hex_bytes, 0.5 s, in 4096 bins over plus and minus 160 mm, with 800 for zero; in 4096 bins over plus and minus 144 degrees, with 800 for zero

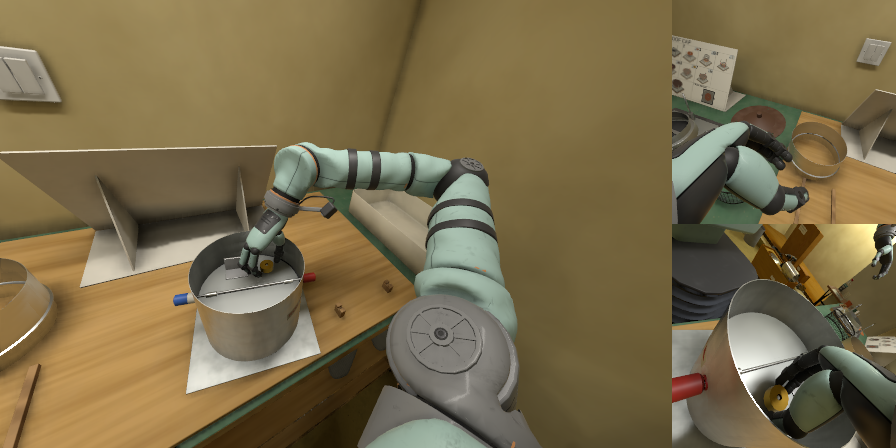R -81 347 307, 4 100 6, -65 7 -76, 33, tips 13 16 105, 18 62 105, 3 62 105. L -427 183 -56, 37 66 65, 92 -20 -32, 31, tips 13 -17 104, 18 -61 105, 4 -61 105. Base. Head -53 30. Camera 466, 10 59 80, 99 -16 0

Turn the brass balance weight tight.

7FF8018027FA7DB5C5D2680888880180079180080077E8018017FB8028008008009C8800800800800800800800800800800800800800800
